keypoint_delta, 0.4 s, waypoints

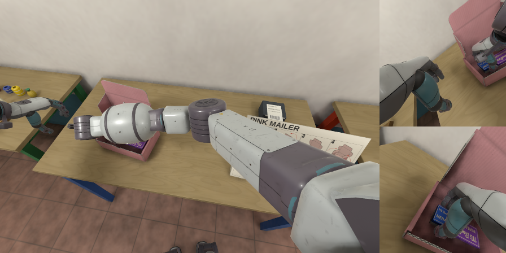R -359 713 465, -1 100 0, 33 0 94, 68, tips 21 13 153, 30 102 155, 6 101 155. L -585 573 439, 3 100 8, -32 8 -94, 70, tips 22 -13 153, 29 -103 155, 6 -103 154. Base. Head -9 54. Camera 1532, 0 81 58, 100 0 0

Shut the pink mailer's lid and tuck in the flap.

R501449495501500504498500496t500501500i500500500m500501500 L500500500509498525491502475t500486500i500515500m500515500 B500500500
